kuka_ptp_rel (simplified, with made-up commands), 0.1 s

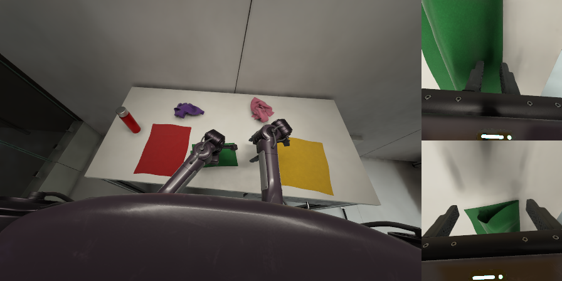R joints 10 -9 2 87 56 -101 -145, 471 -177 964, 0 31 -95, -100 1 0, 110. L joints 3 -1 -32 89 -1 -93 -57, 410 16 935, 0 1 -100, -100 0 0, 26. Torso joints 946. Base. Head 5 60. Camera 121 5 1640, 50 4 -87, 9 -100 0

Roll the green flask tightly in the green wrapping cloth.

L: PTP_REL {A1 0.86, A2 -0.47, A3 0.46, A4 -1.24, A5 -0.17, A6 0.27, A7 -0.26}
